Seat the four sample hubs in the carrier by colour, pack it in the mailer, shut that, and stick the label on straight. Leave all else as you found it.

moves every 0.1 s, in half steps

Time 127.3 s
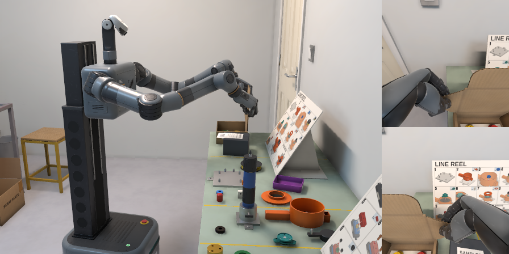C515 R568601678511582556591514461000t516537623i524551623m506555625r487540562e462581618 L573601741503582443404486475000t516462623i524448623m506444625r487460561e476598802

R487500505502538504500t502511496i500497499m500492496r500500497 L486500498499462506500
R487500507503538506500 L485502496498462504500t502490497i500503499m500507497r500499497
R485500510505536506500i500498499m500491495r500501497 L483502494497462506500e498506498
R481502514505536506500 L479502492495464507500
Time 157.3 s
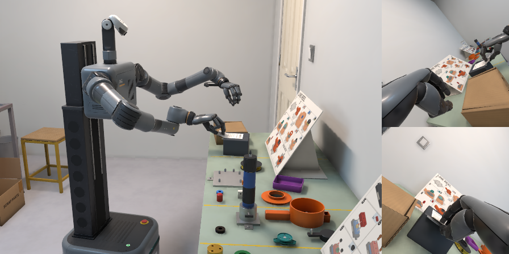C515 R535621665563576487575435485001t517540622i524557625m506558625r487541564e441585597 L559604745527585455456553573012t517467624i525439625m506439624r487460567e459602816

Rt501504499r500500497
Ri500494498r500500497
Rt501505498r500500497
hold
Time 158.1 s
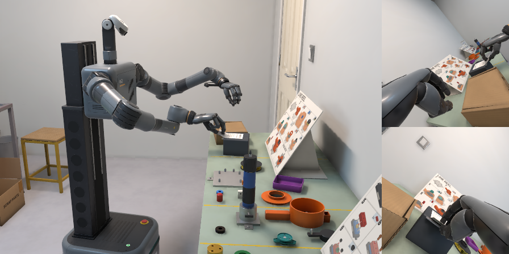C515 R536620664563577487575436485000t517540622i524555623m506554624r487542557e441584597 L560604745527585455456553573012t517467624i525439625m506439624r487460567e459602816

R504474498m500496498
R506470497i500497500
R508466499
R510464499e506478497
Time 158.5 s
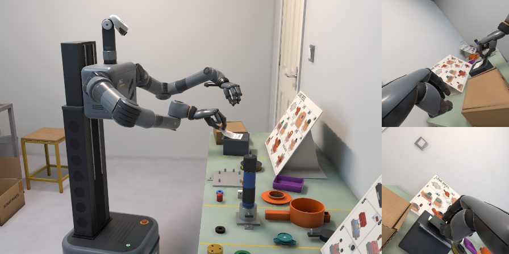C515 R537615664563577487575436485000t517540622i524554624m506553623r486542556e442582596 L559604745527585455456553573012t517467624i525439625m506439624r487460567e459602816

R512460499i500497499e506474497
R510460497t500505499
R506454499
R499446506
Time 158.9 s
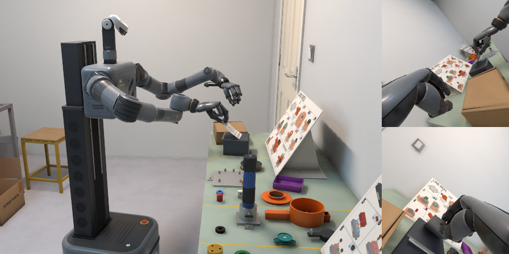C515 R539605664563577487575436485000t517540622i524554624m506553623r486542556e442577596 L559604745527585455456553573012t517467624i525439625m506439624r487460567e459602816

R499448524500498498500i500497499m500497499
R505464550499492494500i500496499e528494521
R510480571499488490500e537502530
R514488579499488488500t500506498e542508538
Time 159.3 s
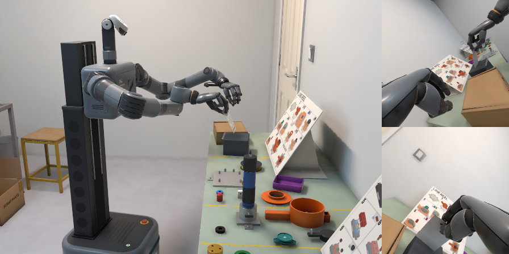C515 R540597673566574490573433489000t517540623i524554624m506553623r486542556e448576600 L559604745527585455456553573012t517467624i525439625m506439624r487460567e459602816

R514492579499488490500e543510544
R515494581499488490500e541510546
R515494581499486490500e537510546
R514494579501486490500e535510549
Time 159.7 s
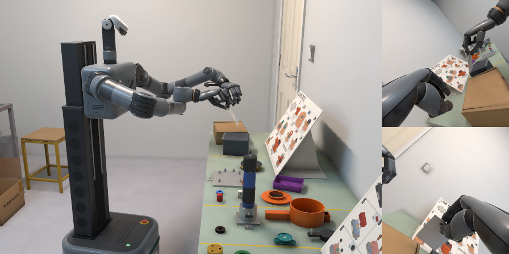C515 R543595691572569496569427496000t517540623i524554624m506553623r486542556e457578609 L559604745527585455456553573012t517467624i525439625m506439624r487460567e459602816

R512496575501488490500e531510547
R512502571499490492500e529510549
R511514561499492494500e525512548
R509524545
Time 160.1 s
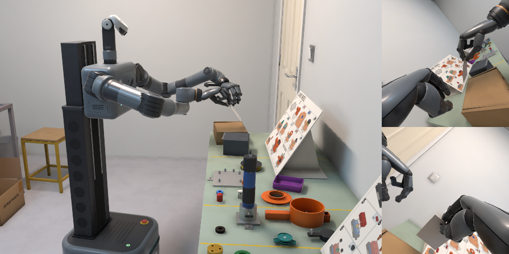C515 R546596706576565501565424501000t517540623i524554624m506553623r486542556e463580620 L559604745527585455456553573012t517467624i525439625m506439624r487460567e459602816

R505524528
R501512512
hold
hold
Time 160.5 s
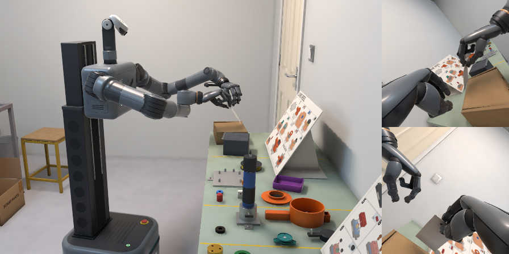C515 R547599710577564501564423501000t517540623i524554624m506553623r486542556e464582623 L559604745527585455456553573012t517467624i525439625m506439624r487460567e459602816

hold
Lt503499500i500496501
Lt525488497i502478502m500488504r500501505
Lt544471486i505449494m500462505r500493529
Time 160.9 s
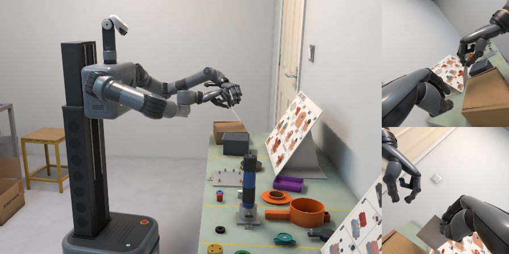C515 R547599710577564501564423501000t517540623i524554624m506553623r486542556e464582623 L559604745527585455456553573014t525465624i525432626m506436626r487460568e459602816

Lt545456471i507433478m500434495r497455551
Lt523448459i506448475m500430478r493411534
Lt497455463i503473482m500453477r492410503
Lt486473478i501491492r495444482
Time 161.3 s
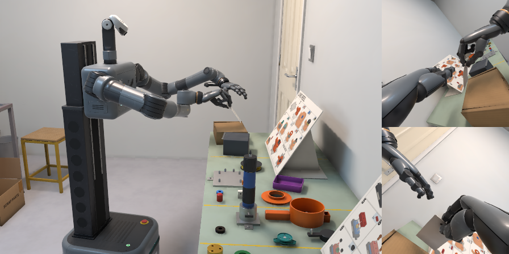C515 R547599710577564501564423501000t517540623i524554624m506553623r486542556e464582623 L559604745527585455456553573031t570409582i532364604m506359612r481380615e459602816

Lt493492494m500492493r498481487
Lt498505505i498517514m500514509r500498498
Lt496520512i495550526m500560518r504539516
Lt485532512i492581521m500594491r508584502
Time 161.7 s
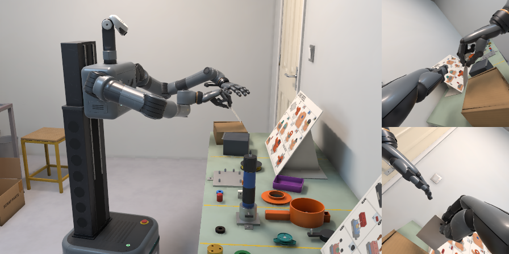C515 R547599710577564501564423501000t517540623i524554624m506553623r486542556e464582623 L559604745527585455456553573011t560406581i530381617m506375620r480372610e459602816

Rt499506498i500495498 Lt472542504i493568508m500581457r507588467
Lt471538496i496540497m500541453r504553450
Lt478526494i499513497r501516463
Lt487513496i500502500m500501492
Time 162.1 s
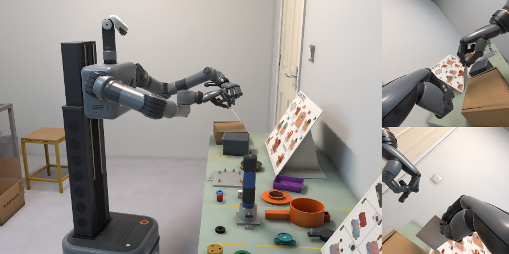C515 R547599710577564501564423501000t516540623i524553624m506553623r486542556e464582623 L559604745527585455456553573000t535450587i523457622m506456577r487459572e459602816

Lt491506496i500495502r500501495
Lt494502496
R500500502496496500500 Lt499500498
R500506502494492501500 Lt499499498m500501500
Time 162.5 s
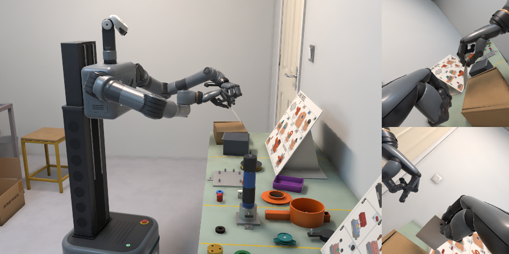C515 R547599710577564502564423503000t516540623i524553624m506553623r486542556e464582623 L559604745527585455456553573000t526458584i523453624m506456575r487460567e459602816

R500518502494492501500 Lt499498498
R500528502496494500500
R500530500498496500500 Lt499498498
R500528500e498506500
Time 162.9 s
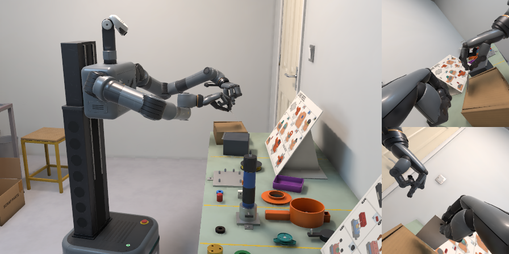C515 R547604711576565503564424508000t516540623i524553624m506553623r486542556e463583622 L559604745527585455456553573000t525458583i523454624m506457575r487460567e459602816

R498520500 Lt499498498
R496516500 L499508490t499498498
R494514499 L499522470498500498500
R492514499500500502500 L498534448496502496500
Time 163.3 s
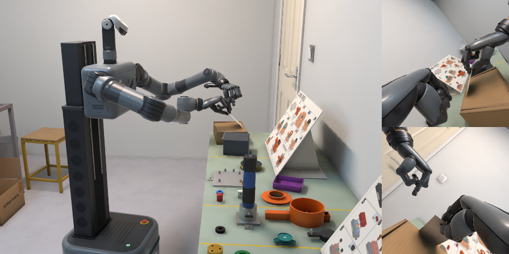C515 R546608711576565503564424509000t516540623i524553624m506553623r486542556e463584622 L559606742528584454456554572000t524458582i523454624m506457575r487460567e459603815

R488514499499500506500 L499538434494504497500t500498498
R484518500499500506500 L498534428494504497500
R486518499501500508500 L497526430
R486520499501500508500 L495520434
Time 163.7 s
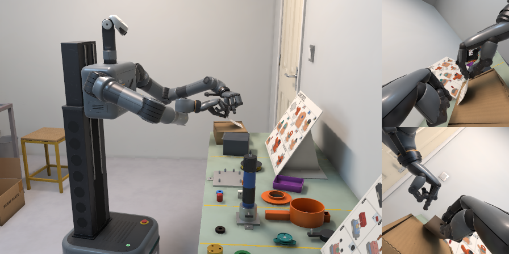C515 R543612711573568503568427509000t516540623i524553624m506553623r486542556e462586622 L559614727528582450459557571000t524458582i523454624m506457575r487460567e461608810

R488522499499500510500e500500498 L495514434
R490524499499500510500 L496516440
R494522501499500510500 L495520450
R494518501501500508500 L496526464
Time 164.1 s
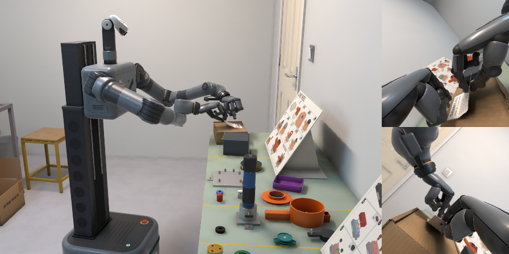C515 R541617710568573503573432509000t516540623i524553624m506553623r486542556e462587621 L558617714528582450459557571000t524458582i523454624m506457575r487460567e464611805

R496510500500500504500 L497528476
L499522486
L497512494
hold
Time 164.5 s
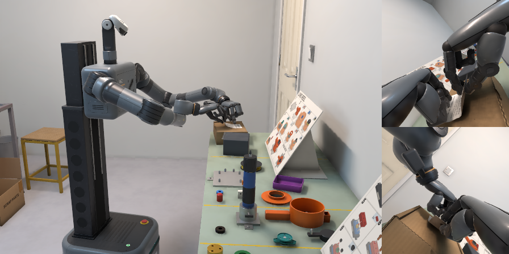C515 R541618710567574503574433509000t516540623i524553624m506553623r486542556e462587621 L557622711528582450459557571000t524458582i523454624m506457575r487460567e464613803

hold
hold
L500502500
L500506500
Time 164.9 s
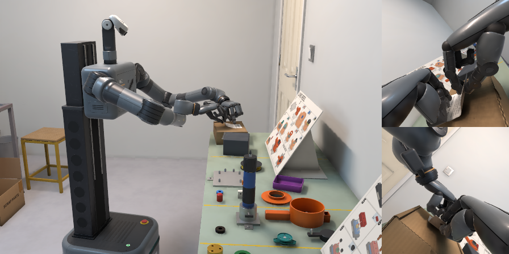C515 R541618710567574503574433509000t516540623i524553624m506553623r486542556e462587621 L557622711528582450459557571000t524458582i523454624m506457575r487460567e464613803

L500508500
L500510500
L500510500
L500512500
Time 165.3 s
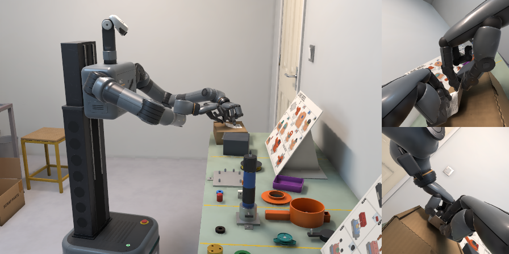C515 R541618710567574503574433509000t516540623i524553624m506553623r486542556e462587621 L557624711528582450459557571000t524458582i523454624m506457575r487460567e463614802

L500512500
L498510500
L498514500
L500514500i500499501
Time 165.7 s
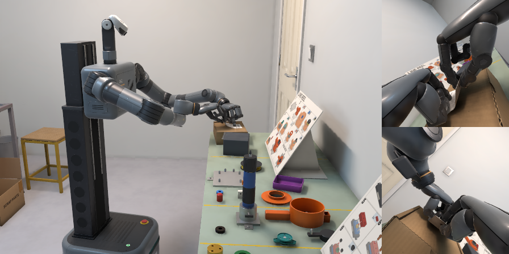C515 R541618710567574503574433509000t516540623i524553624m506553623r486542556e462587621 L557625711529582450460558571000t524457582i523453624m506457575r487460567e463614802

hold
hold
L500512498i500501500
Li500504499
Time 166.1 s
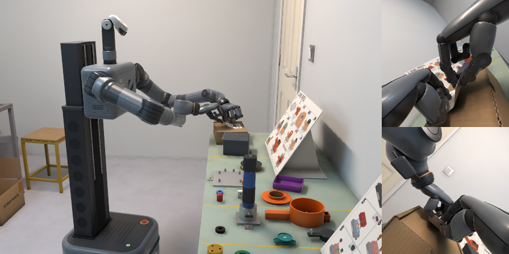C515 R541618711567574503574433509000t516540623i524553624m506553623r486542556e462587621 L557625711529582450460558571000t524456581i524451624m506457575r487460567e463614802

Li500502499
Rt501506498
hold
R500498500t500503499i500498499m500498499
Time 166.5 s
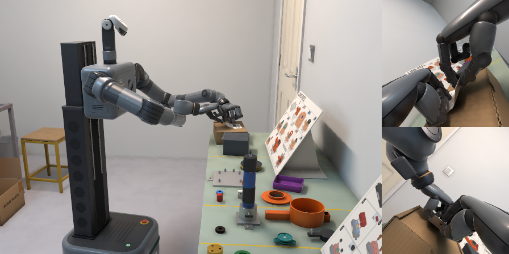C515 R541618710567574503574433509000t516540623i524553624m506553623r486542556e462587621 L557625711529582450460558571000t524456581i524452624m506457575r487460567e463614802

R500496500t500501500i500499500m500499500 L500514498
R498494500t500499500i500501500m500501500
R496494500t500499500i500502500m500502500
R492494499t500498500i500503500m500503500
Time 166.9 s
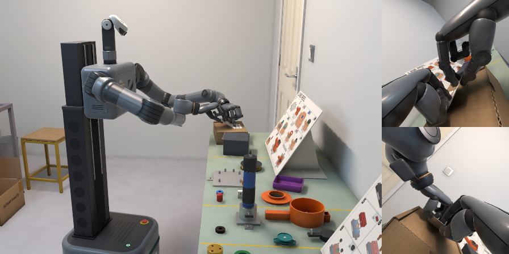C515 R540618711567574503574433509000t516538623i524554624m506553623r486542556e462587621 L557625711529582450460558571000t524456581i524452624m506457575r487460567e463614802

R486494499t500497500i500503500m500503500
R478494500t500494499i501506500m500506500r500499503
R470496501t500493500m500506501r500499505e497496492
R466496502t501493500i500504501m500505501r500499505 L504514502
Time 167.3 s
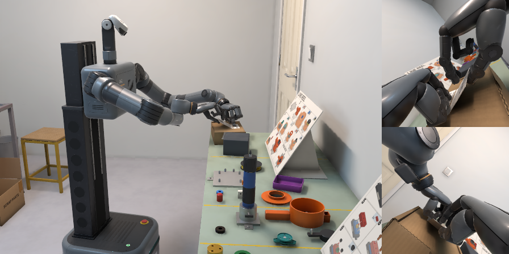C515 R537617710567574503574433509011t516532623i525560624m506560624r487542559e461587620 L557625711528582450460558571000t524457581i523453624m506457575r487460567e463614802

R464496502t501495500i500502501r500499506
R468496501t501496500r500499505
R480496502i500501500m500501500r500499504
R492498501 L502514500
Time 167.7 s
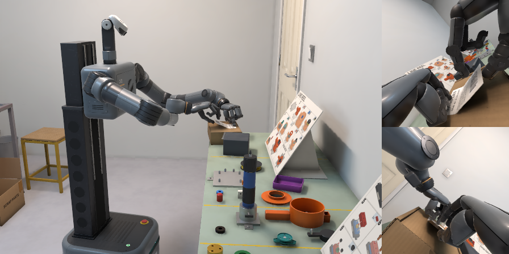C515 R531616710567574503574433509018t517528623i525562625m506562624r487540566e460588619 L557625711529582450460558571000t524457581i524452624m506457575r487460567e463614802

Rt500502500r500500501 Li500500499
Rt500503500 L502514500
Rt500503500
hold
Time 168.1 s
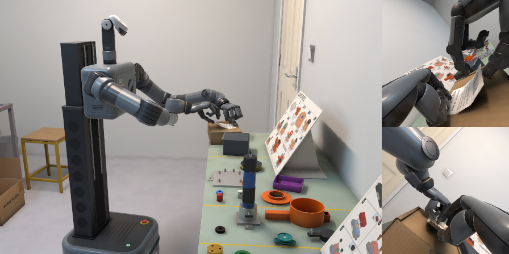C515 R531617710567574503574433509016t517530623i525563625m506563624r487540567e460588619 L557625711529582450460558571000t524457581i524452624m506457575r487460567e463614802

R504502500
hold
hold
hold
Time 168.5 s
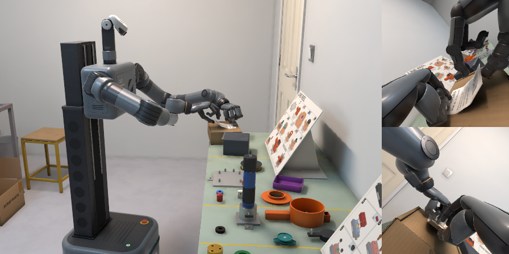C515 R531617710567574503574433509016t517530623i525563625m506563624r487540567e460588619 L557625711529582450460558571000t524457581i524452624m506457575r487460567e463614802

R500502500
R498502498
R494502499
R494502499
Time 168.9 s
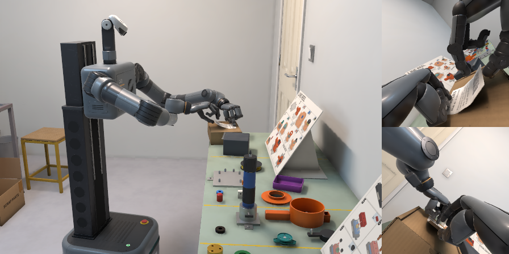C515 R530617710567574503574433509016t517530623i525563625m506563624r487540567e460588618 L557625711529582450460558571000t524457581i524452624m506457575r487460567e463614802

R494502501
R492502501
R494500501 Li500499500
hold
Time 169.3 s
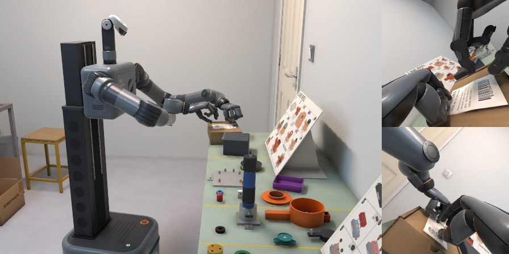C515 R528617710567574503574433509016t517530623i525563625m506563624r487540567e459588618 L557625711529582450460558571000t524457581i524452624m506457575r487460567e463614802

R502502500
Li500499500
R502502500
R494504499502502498500i500499500 Li500498500
R475508497503504494500t500504499i500497499m500498499r500500499e496508498
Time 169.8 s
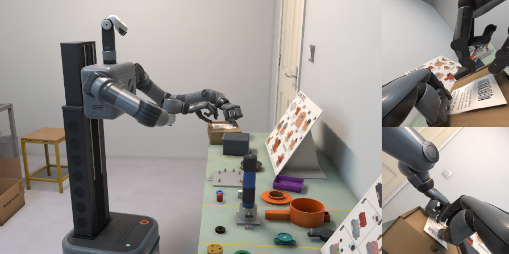C515 R527617710568574503573432508016t517530623i525563625m506563624r487540567e459589618 L557625711529582450460558571000t524456581i524452624m506457575r487460567e463614802

R457516497505504489500t499500500i500499500m500501500r500500501
R449520495505506487500t500503500i500498500m500499500r500500499 Li500498500
R455530497504506485500t500506498i500497499m500497499r500500497
R475546497502504484500t500500501i500501500m500500501r500500501e491530511 Li500498500
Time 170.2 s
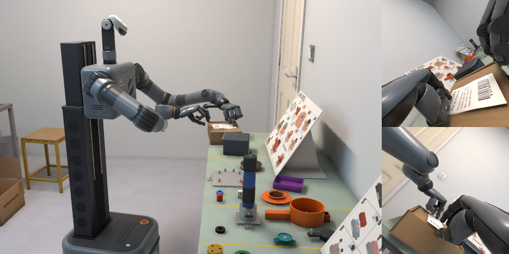C515 R518621709574567503567426503010t517534623i525560624m506561624r487540565e457595618 L557625711529582450460558571000t524456581i524451624m506457575r487460567e463614802

R492558499502502484500t500498501i500502500m500500501r500500501e494526515 Li500498500
R500560500500500484500m500501501r500500502e494528517 Li500498500
R506550499501500488500e496522515 L502516498i500497500
R516532500
